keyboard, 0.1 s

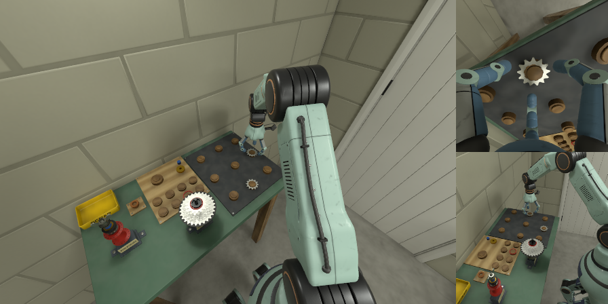R 123 605 619, 0 100 0, -30 0 -95, 70, tips 0 -43 145, 37 22 145, -37 21 145. Base. Camera 645, 0 71 70, 100 0 0

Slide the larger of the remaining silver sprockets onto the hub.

> f2 x1
